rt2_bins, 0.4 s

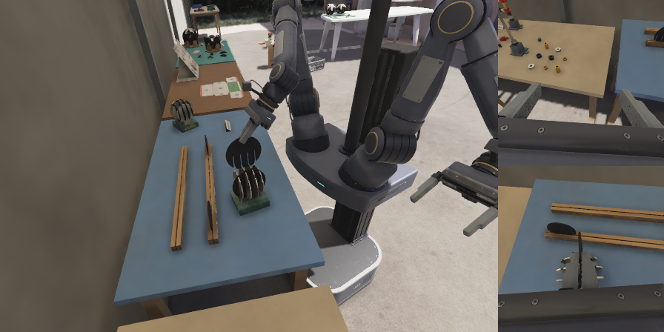R 424 -64 276, 65 -9 -75, -14 -99 0, 2. L 190 430 247, 88 -6 -47, -13 -98 -13, 110. Base. Camera 717 562 694, -35 -71 -61, -87 49 -7

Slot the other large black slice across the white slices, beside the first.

0 128 128 95 128 128 128 255 128 128 128 128 128 128 0 128 128 128
